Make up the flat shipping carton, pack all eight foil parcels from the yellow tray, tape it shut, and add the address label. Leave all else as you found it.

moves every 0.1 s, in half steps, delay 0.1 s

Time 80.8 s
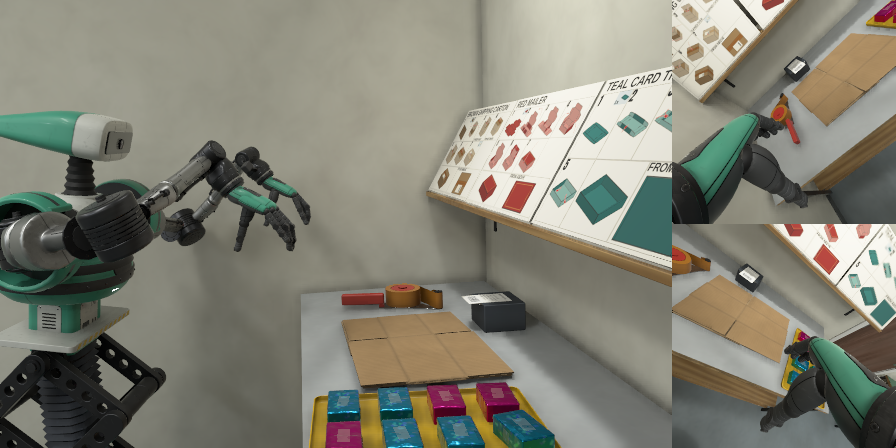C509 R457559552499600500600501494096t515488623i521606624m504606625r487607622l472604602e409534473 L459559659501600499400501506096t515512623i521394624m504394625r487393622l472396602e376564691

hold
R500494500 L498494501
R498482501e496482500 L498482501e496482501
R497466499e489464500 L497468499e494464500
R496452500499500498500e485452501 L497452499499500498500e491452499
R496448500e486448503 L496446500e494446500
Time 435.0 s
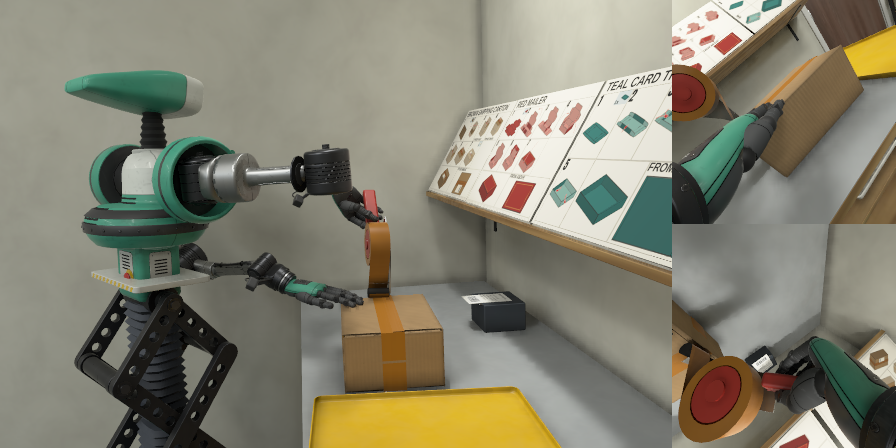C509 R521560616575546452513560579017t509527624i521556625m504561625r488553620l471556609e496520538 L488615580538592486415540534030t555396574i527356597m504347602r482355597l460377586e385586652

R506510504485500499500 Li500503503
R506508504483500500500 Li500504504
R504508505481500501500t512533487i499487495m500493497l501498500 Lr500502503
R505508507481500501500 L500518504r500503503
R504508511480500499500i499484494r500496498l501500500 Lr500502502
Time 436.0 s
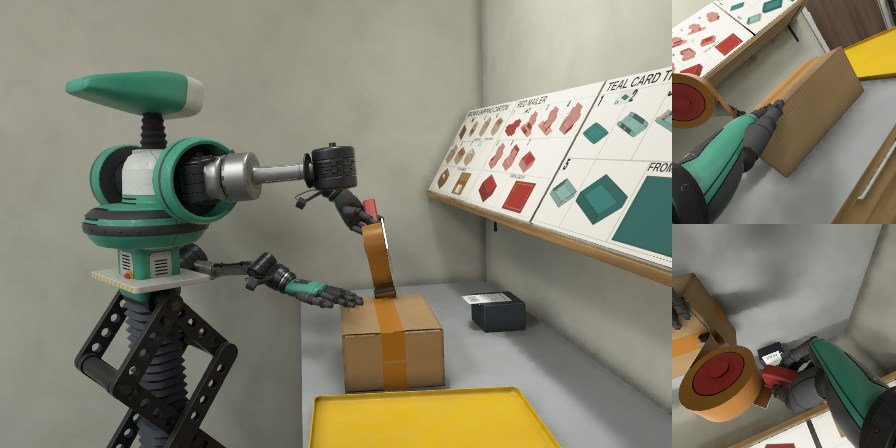C509 R522562619575529441514581558016t517531624i521562627m504562626r487552620l473556609e498519553 L488615580538591485415541534029t555396574i527357597m505347603r482355598l460377586e385586652

Li500503501
Rt504529489i499479492m501492496 Li500504502m500508509
Li500503502m500509509r500501501
R501502502 Li500502502m500509509r500500501
Li500502503m500510510
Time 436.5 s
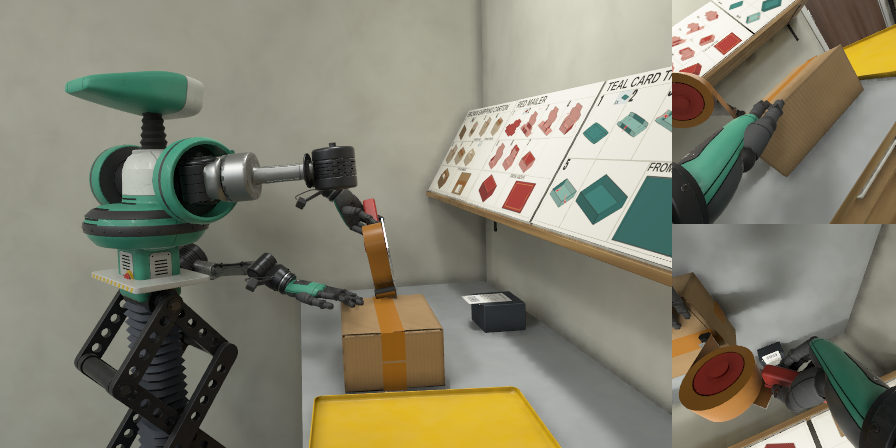C509 R522562619575530441514580558016t516531624i522562627m504562626r487552620l473556609e498519553 L488615580538592486415540534030t555396574i527357595m504346601r482355596l460377586e385586652

R502502499 Li500503504r501502503
Li500503504m501511511
Li500503504
Li500503504
R500502504494498507500 L499518503i500503505m500511511r500502503e510490505
R497502510487494511500 L500522504i500504505e514488508
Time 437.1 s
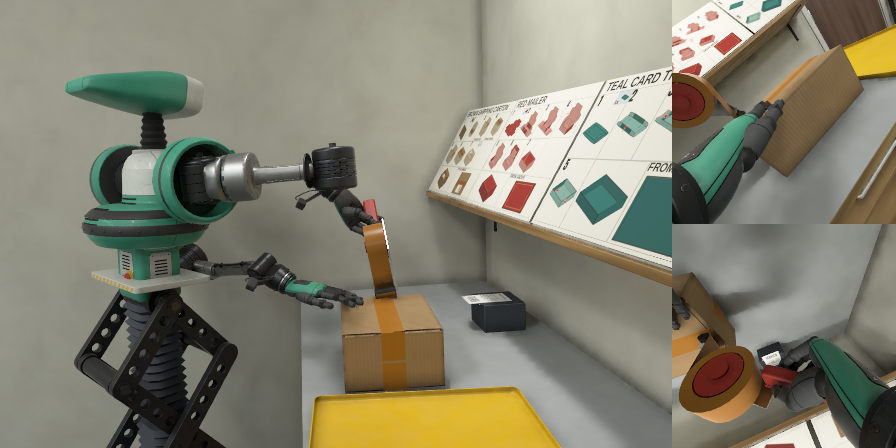C509 R522563619575529441513581557016t516531624i522562627m504562626r487552620l473556609e499519554 L488615580538591485415540534030t555396574i527357596m505346601r483355597l460377586e386585652

R495502515484490515500 Li500504505r500503503
R493504515480488516500t502528489m500491496 Li500504505r501505505
R494508524476492511500
R493516533474494505500 Lm500512511r500502502
R492522541473494502500t499528489i498477491e493496573
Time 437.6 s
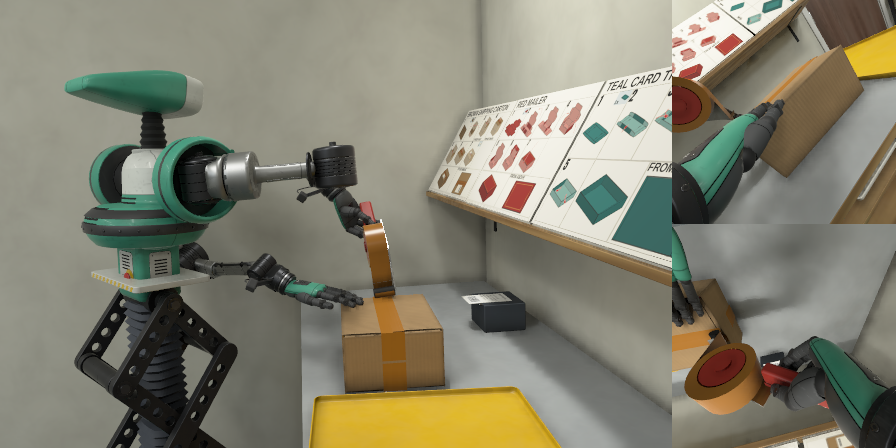C509 R520564624577527442499591542016t519531624i522563627m504561625r488550619l473556609e499519565 L488615580539591485416541534030t555396574i527356597m504346602r482355598l460377586e386585653

R491526544471494498500e488498581
R493530543471496496500
R493536543471498498500t496528488m500494497r500502502
R494538541471498498500
R493542539470496499500t493528489m500496498r500501501
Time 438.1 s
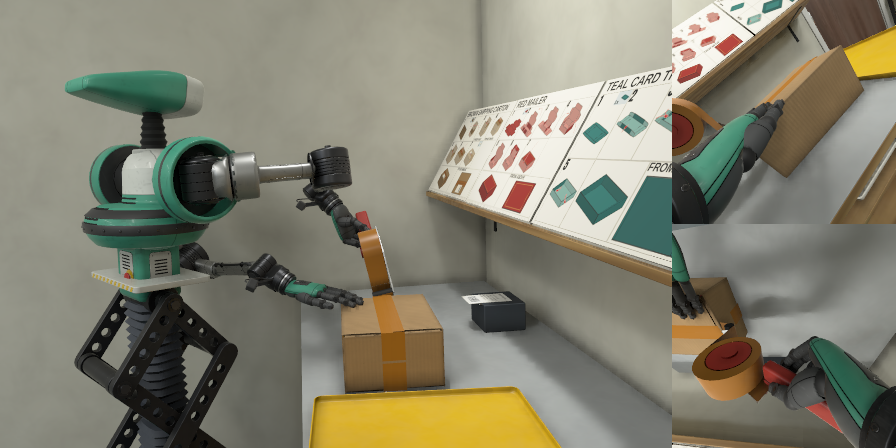C509 R518572636579511439499599517015t522531624i521564627m504559624r488551620l473556609e494522586 L488615580538591485416541534030t555396574i527356597m504347601r482355597l460377586e386585653

R496546534470496499500
R498550529470498499500t492528489 Lm500512512r500503503
R500556523470500499500
R501558521471498498500t491528488m501495498
R501560515471498498500
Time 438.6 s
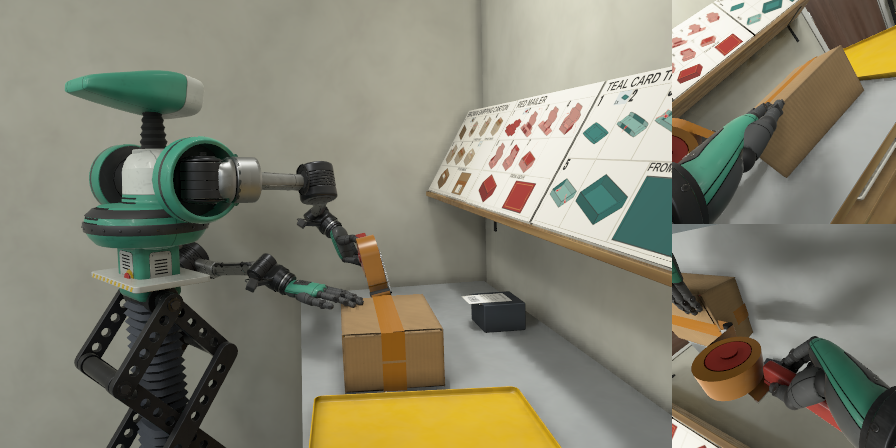C509 R517584644579495439501600492015t521531625i520564627m504559624r488551620l473556609e485531601 L488615580538591485416541534030t555396574i527356597m504346602r482355597l460377586e386585653

R501560508472498500500t491528488m501495498r500498499
R501552502477498500500
R502540499483498500500
R501522497t491527489r501499499 Lm501512512
R501506497496500500500
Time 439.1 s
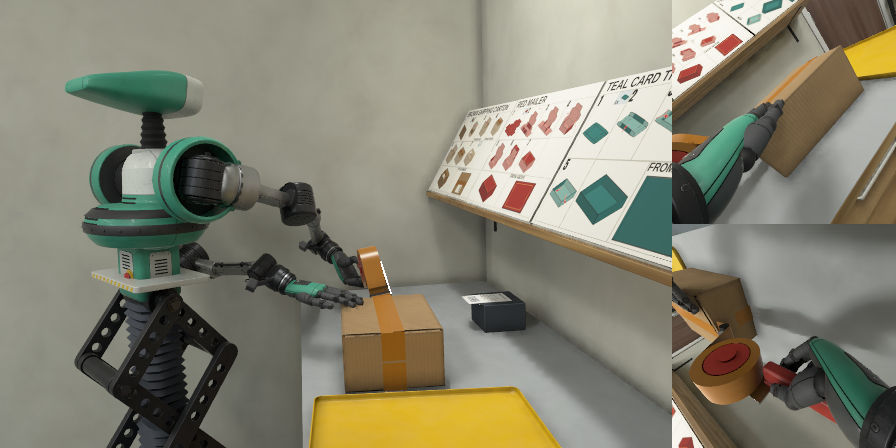C509 R517598646580481442502596471016t519531624i521564627m504560625r488551620l473556609e471544612 L488615580538591485416541534030t555396574i527356597m504346602r482355597l460377586e386585653

Lr501503503
Rt490528488r500498499
Li500505505
Lr500503504
R502496499496500501500
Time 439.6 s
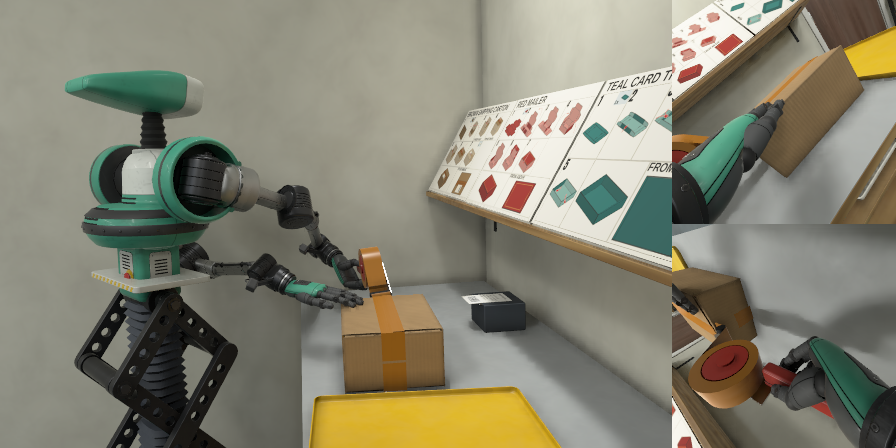C509 R517599646579480443502595470016t516531625i521563627m504561625r488552620l473556609e470545613 L488615580538591485416541534030t555396574i527357597m505347602r483355597l460377586e386585653

hold
Li499504505m500512512
R501498497
hold
hold
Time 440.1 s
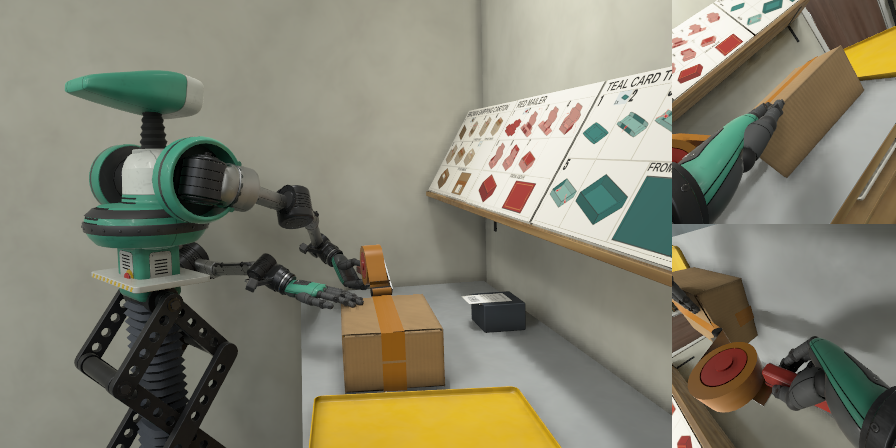C509 R517599646580480443501595469016t515531625i521563627m504561625r488552620l473556609e470545613 L488615580539591485416541534030t555396574i527357597m504347602r482355598l460377586e386585653

R502506499498502501500 Lm500512511
R501514497499506503500 Lr500503503
R500516496
R501514491e499514492
R503508490 Li500504504r501502503
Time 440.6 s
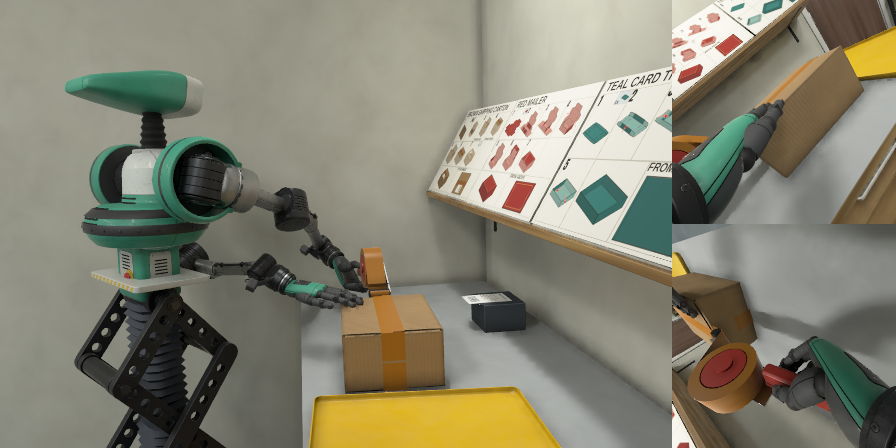C509 R517601646578481440499595470016t515531625i521563627m504561625r488552620l473556609e468547614 L488615580539591485416541534029t555396574i526357597m504347602r482355598l460377586e386585653

R502504489
hold
R501498497 Lm501512511r500502502
Lr500501501
Lr500502502
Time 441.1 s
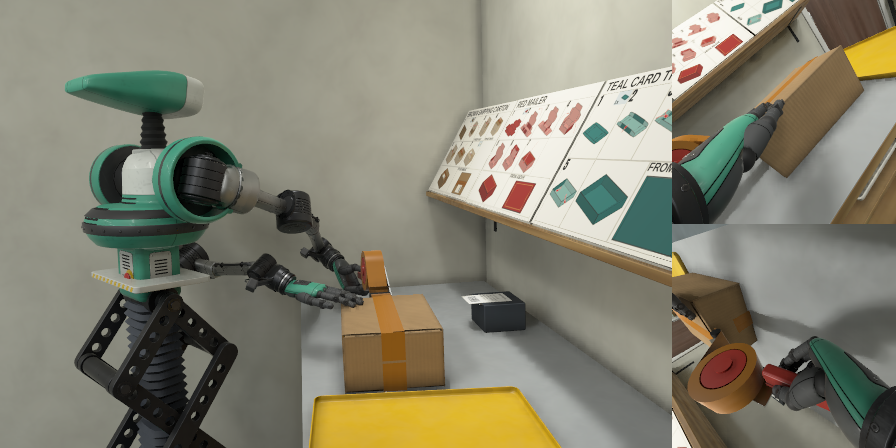C509 R517602644578482441500595470016t515531625i521563627m504561625r488552620l473556609e470548612 L488615580539591485416541534029t555396574i527357597m504347602r482355598l460377586e386585653

Lm500512512r500501501
R499504498 Lr500502501
R497508499 Lr500502502
R499508496 Lr500503503
R500504494
R501500491
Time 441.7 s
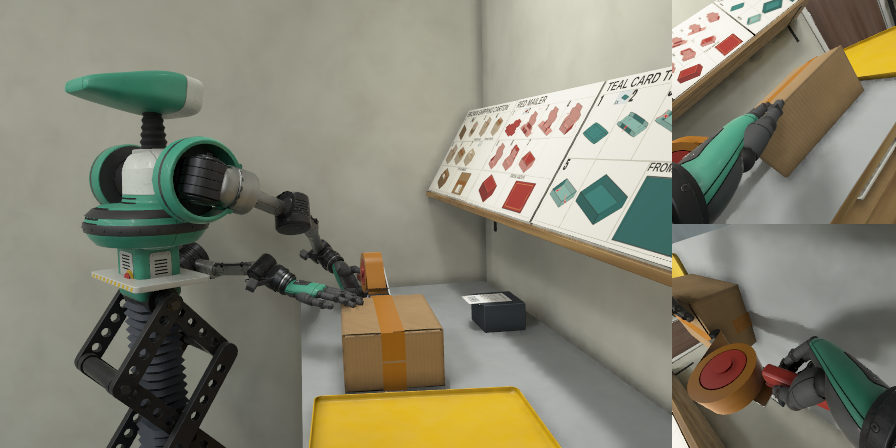C509 R517604644578482441499595470016t515531625i521563627m504561625r488552620l473556609e469549612 L488615580538591485416541534030t555396574i527356596m504346602r482355597l460377586e386585653

R501498491 Li500505505
R504498492
R504498492
Li500505506
hold
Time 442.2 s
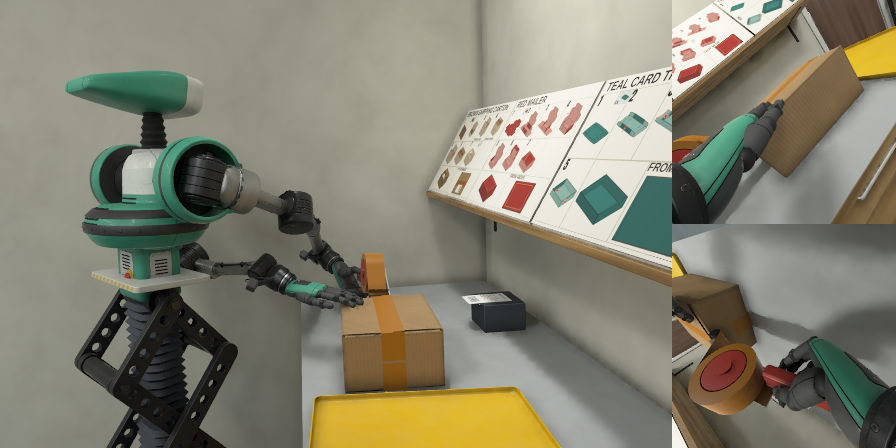C509 R516604643578482441500595470016t513530625i521562626m504561625r488552620l473556609e471549611 L488615580538591485416541534030t555396574i527357597m505347602r483355597l460377586e386585653

hold
Li499505505
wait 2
R502500493
R502502493
R504504492498500501500t497529488m500494498
R504506492500500500500
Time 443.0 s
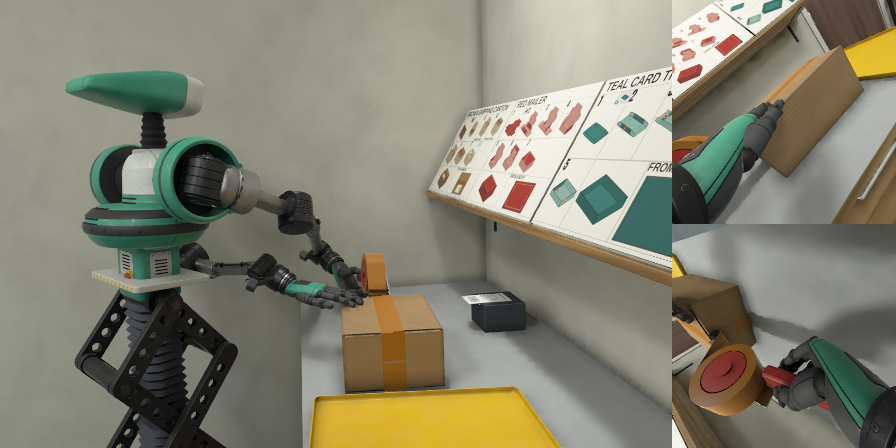C509 R516605643578482441499595470017t513530625i521562626m504561625r488551620l473556609e471549611 L488615580538591485416541534029t555396574i527357597m504347602r482355597l460377586e386585653

R502510493 Lr500502503
R502512493500502500500
R504512494
R504512494502500499500
R502512493t500529488i499480492
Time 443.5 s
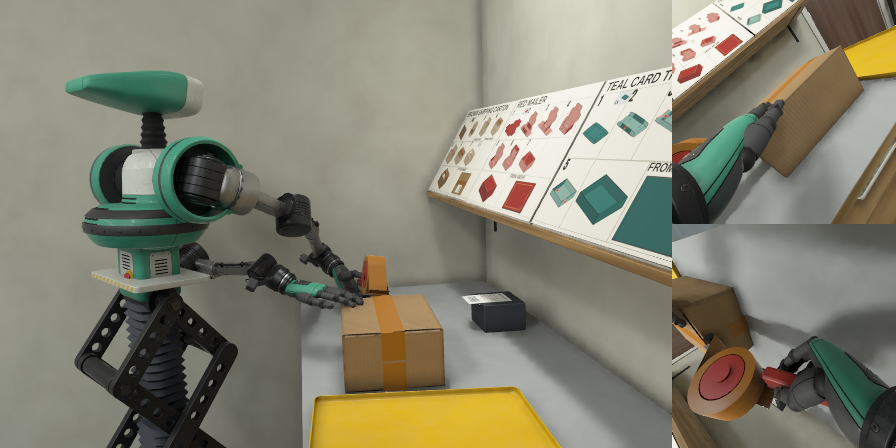C509 R516608643578483440500596472016t511530624i521561626m504562625r488552620l473556609e469551611 L488615580538591485416541534029t555396574i527357597m504347602r482355598l460377586e386585653

R502512493502500499500
R502514495
R504512494503500501500t503530488
R502510495 Lr500502502
R504508494
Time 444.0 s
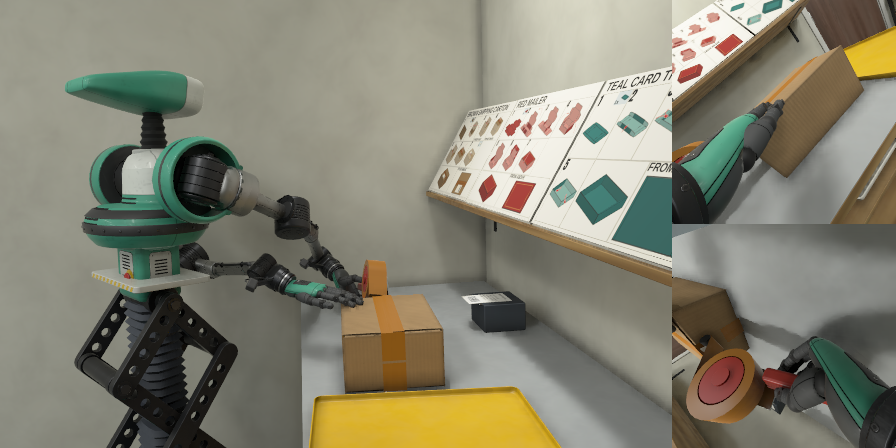C509 R516611642578485440499597475016t510529624i520560626m504561625r488552620l473556609e468552611 L488615580538591485416541534029t555396574i527357597m504347602r482355598l460377586e386585653

R502508493t504530489 Li500504506
hold
Lr500502502
R504500494t505530488 Li499504505
hold
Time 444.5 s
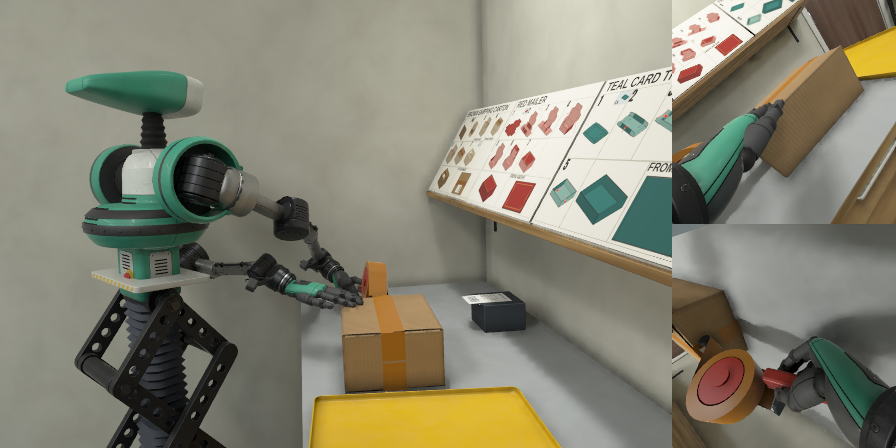C509 R516612642579485440499597475016t510529624i520560626m504561625r488552620l473556609e468553611 L488615580538591485416541534030t555396574i527356597m504347602r482355597l460377586e386585653

hold
Rt506530488
hold
R502500493502500499500 Li500504504
R502500493504500500500 Li500504505
R504498494504502500500t507530489 Li500504504
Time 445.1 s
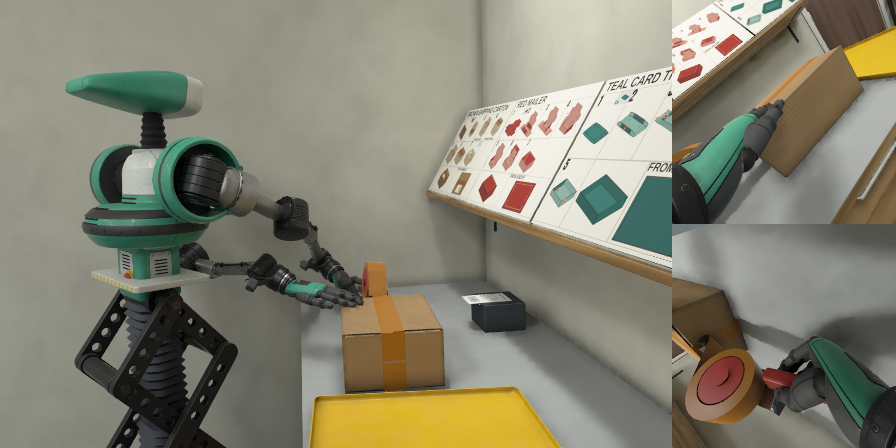C509 R516612642579485440500597476016t511529624i520560626m504561625r488552620l473556609e469552610 L488615580538591485416541534030t555396574i527357597m504347602r482355597l460377586e386585653

R506500493504502500500 Lm500512512
R504500492506500500500
R504500492504500500500 Li500503503
R504498494504502500500
R503498497t496529488i501475490m500497499r500501501 Li500503502
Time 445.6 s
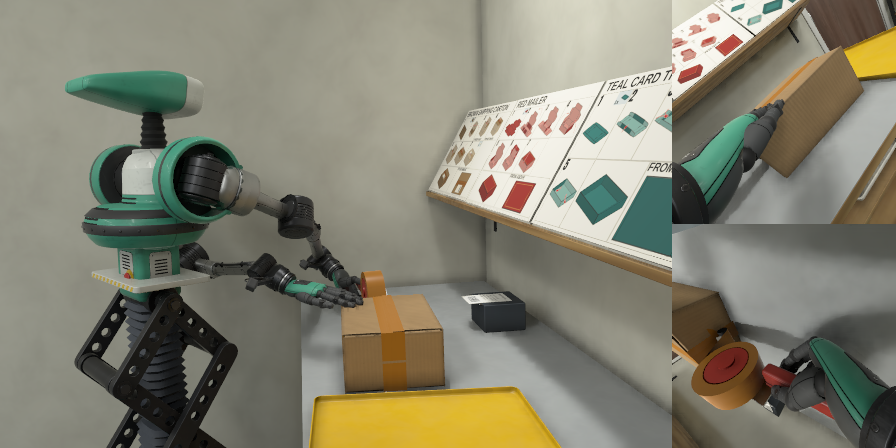C509 R517612642578489439499598481016t521531625i519564627m504559624r488550619l473556609e472551608 L488615580539591485416542534029t555396574i526357598m504347603r482356598l460377586e386585653

R501498497500500500500t493527489r500499500 Li500503502
R500500496t491528488i499476491r500501501 Li500503501
Ri494480493 Li500502500m500511511
R503498490 Li500501499m500511511
Ri496478492r500501500 Li500503501m500511511
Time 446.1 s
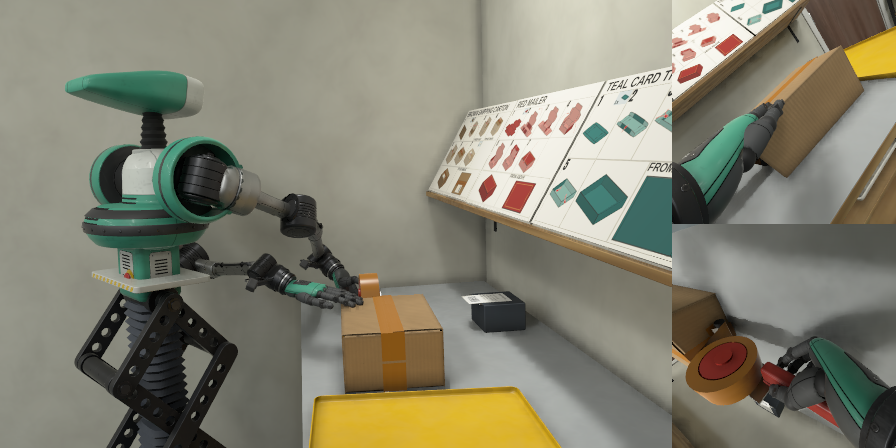C509 R516612642578490439499599483016t519530625i523563626m504560624r488551620l473556609e473551607 L488615580538591485416541534030t555396574i527356596m505346602r482355597l460377586e386585653

Ri497477491r500499499 Lm500512511
Li500502502
Li500502503
R504486499504496500500t493528488i500475490r500498499
R507462497515492501500 Lm499513512
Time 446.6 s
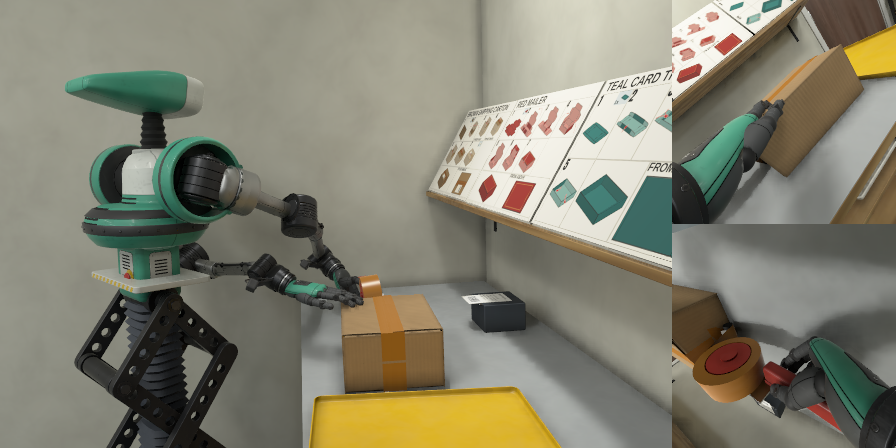C509 R517612641578490438499598483016t519531624i520564627m504560625r488550620l473556609e473551607 L488615580538591485415541534030t555396574i527357595m505346601r482355597l460377586e386585653

R510440492526492501500t492528488i499476491 Li500503504m499513513
R508428482532494501500i497479492 Lr499503504
R505424474535498502500i497478492r500499500 Lm499513513
R503426473537500501500 Li500503504
R501428470537502501500e541452416 Li500504505
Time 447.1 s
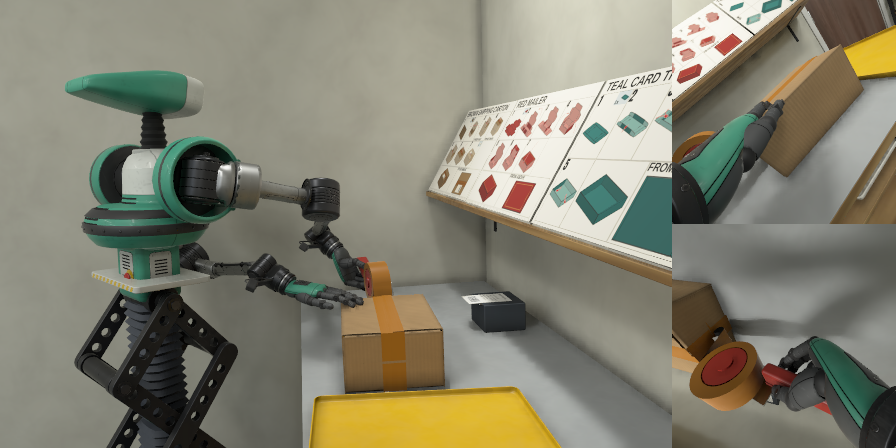C509 R518598638582506443498600509017t516531624i522563626m504561625r488550619l473556609e490538590 L488615580538591485416541534030t555396574i527356595m504346601r482355597l460377586e386585653

R502430465537502501500m501495499r500501500 L500520504i500505506r500503503
R504436460537502501500 Li500504505m500513513
R504444454537500501500 Lm500513513
R502450454532500501500r501498499 Li500504505
R502460461526502501500 Li500503504
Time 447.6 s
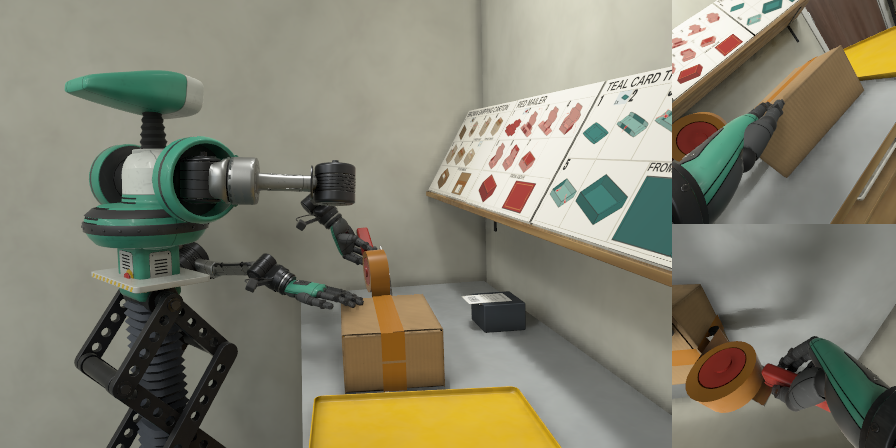C509 R518580627582530451497588548017t516531624i523563627m505562625r487552620l473556609e499527559 L488615580539591485416541534030t555396574i527357597m504347602r482355598l460377586e386585653

R503474473517502500500 Lm500513512
R502488489 Lr501502502
hold
hold
hold
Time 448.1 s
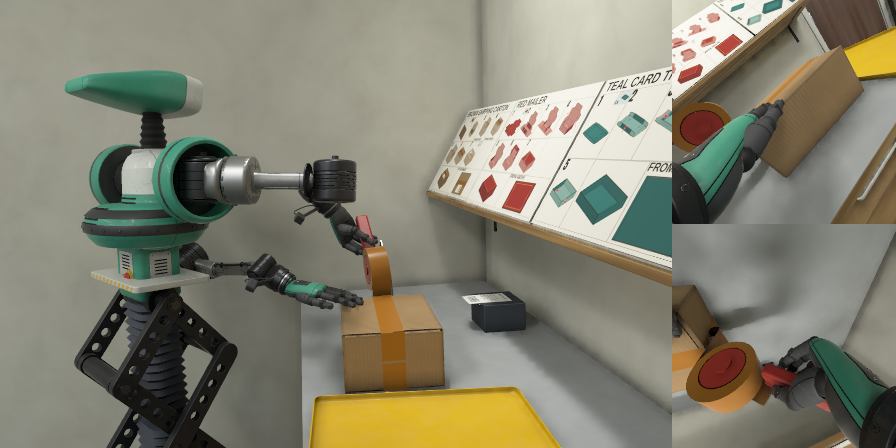C509 R518576623581535454497582558017t516531624i523563627m505562625r488551620l473556609e498526552 L488615580539591485416541534030t555396574i527356597m504347602r482355597l460377586e386585653

Lm500513512
hold
R502502499
Lm501513512
hold
Rt494528489i497477491r500498499
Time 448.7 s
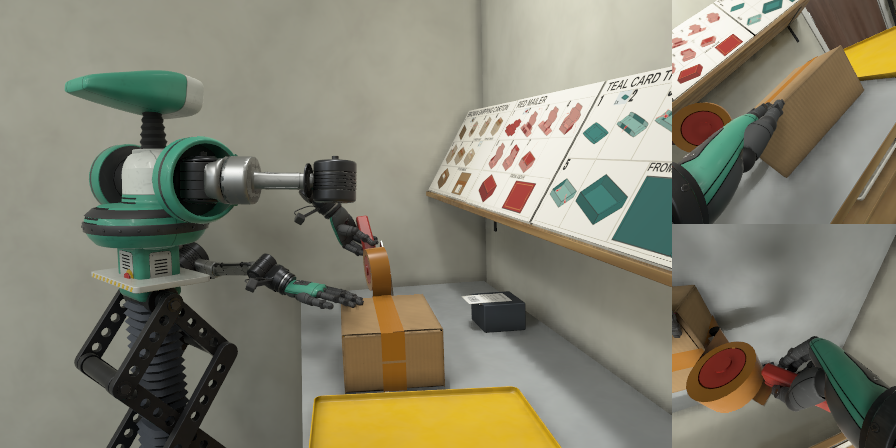C509 R518576623581535454497582558017t516531624i523563627m505562625r488551620l473556609e498526552 L488615580539591485416541534030t555396574i527356597m504347602r482355597l460377586e386585653

hold
R501498497500500500500
R497490486506504498500
R495482474512506498500
R497482469512504498500 Lm500513513r500502503
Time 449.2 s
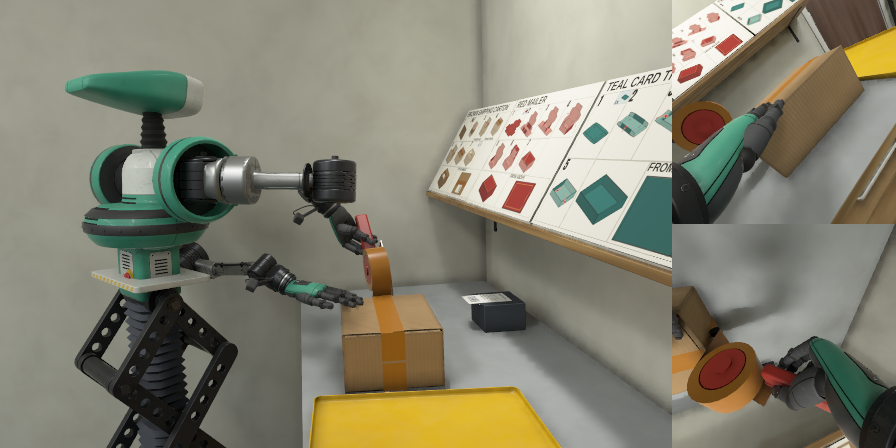C509 R518574620581537454499578562017t515530625i523563627m505561625r488550620l473556609e498526548 L488615580539591485416541534030t555396574i527356597m505347602r483355597l460377586e386585653

R500486470511502500500
R502492478
R503496486500502500500 Lr500501502
R503500490
Lr500503503
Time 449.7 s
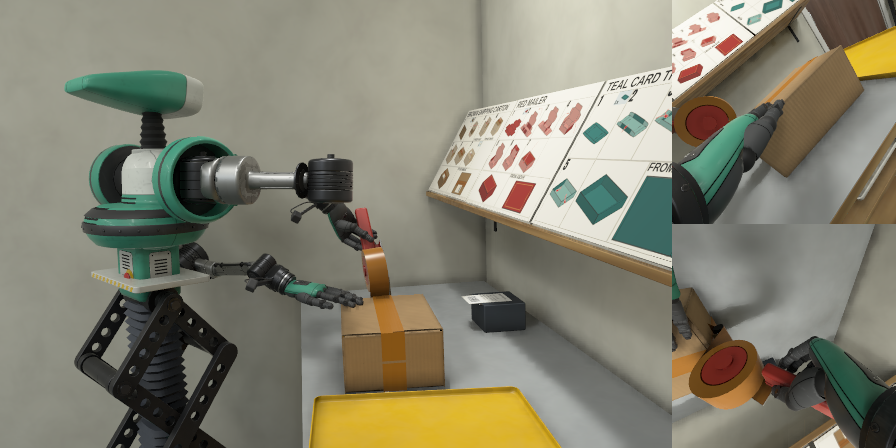C509 R518572616580540456501573568017t516530625i523563627m505561625r488550619l473556609e496525541 L488615580538591485416541534030t555396574i527356597m505346602r482355598l460377586e386585653

hold
Li500504503r500502502
R501504497 Lm500513512
R500504511490498502500 Li500503503r500501500
R498504522484498502500i497476490 Li500505505r500501500
R499498520485500499500 Lm500512511r500501500
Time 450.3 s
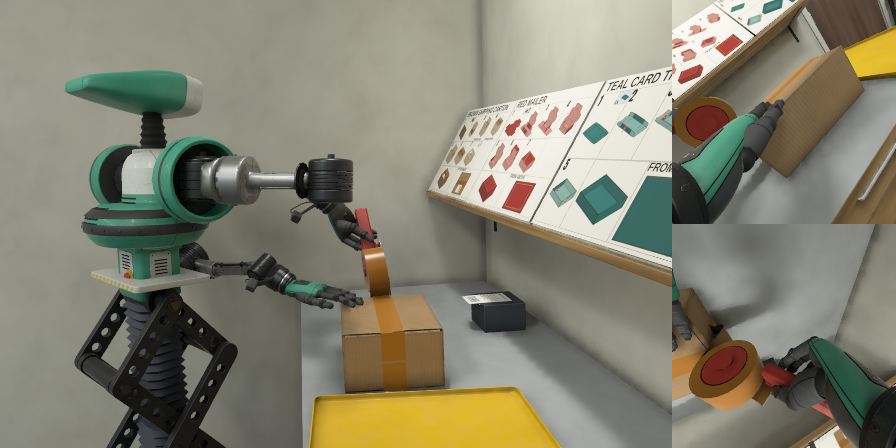C509 R517572617580540456500574567017t516530625i523563627m505561625r488550619l473556609e497525542 L488615580539591485416542534029t555396574i527357597m504347603r482356599l460377586e386585653

R500492506491500499500 Li500504504r501501499
R503492490 Li500504505r500500498
R501492480502498499500 Lr500500497
R501494480504500500500 Li500504505r500502499
R501496487 Li500504504m500512512r500501500
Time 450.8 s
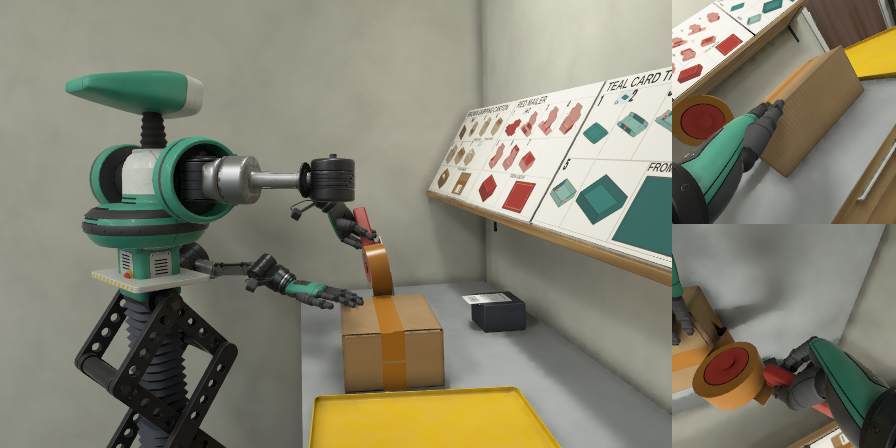C509 R517571617581538455500577564017t515530625i519563626m505561625r488550619l473556609e497525543 L488615580538591485416541534030t555396574i527356597m504347602r482355596l460377586e386585653

Lr500499500
Ri501475490m500494498r500501500 Lr500500502
Li500504505r500502504
Li500505506m500513513r500501502
Rt495528488i504474489r500499500 Lr500502503
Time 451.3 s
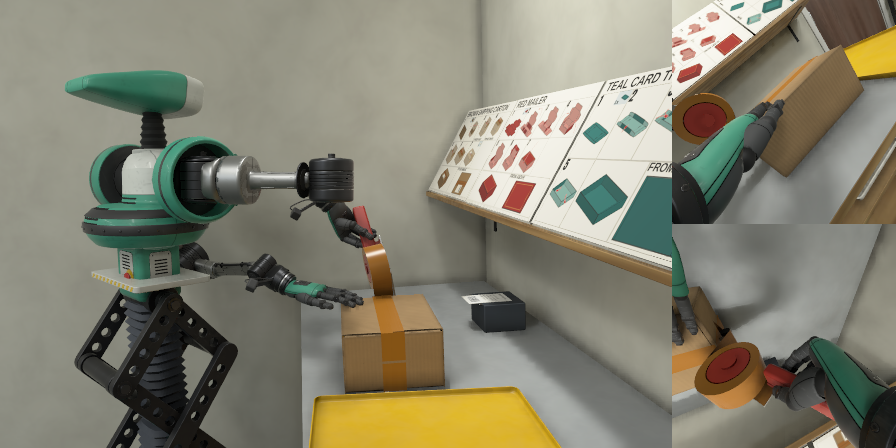C509 R517571616580538454500577564017t514530625i515563626m504561625r488551620l473556609e497525542 L488615580538591485416541534030t555396574i527356596m504346601r482355596l460377586e386585653

R494502507492500501500 Lr500501502
R489504511484502502500i501475490
R491506510479502501500t493530488i496479492m500496498r500501501e508496540 Lm500513512
R496506508481500501500i498477491e506494538 Lr500501501
R499502503487500500500t496529489i503474490r500500499
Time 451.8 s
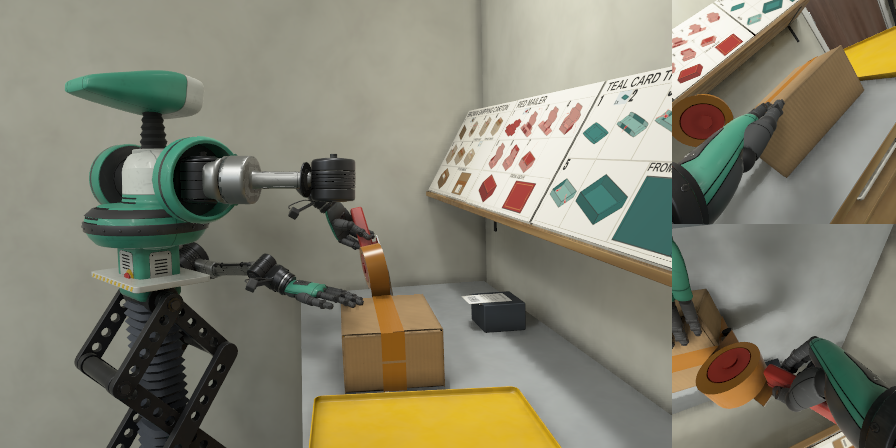C509 R515572618580535451499582557017t514530625i518563626m504561625r488551620l473556609e498524550 L488615580539591485416541534030t555396574i527356597m504347602r482355597l460377586e386585653

R500502496i501475490r500501500 Lr500501501
R502500493t494529488i499476491
Ri495478492r500500501 Li499505505
R502502493494502500500 Lr500501502
Ri499475490
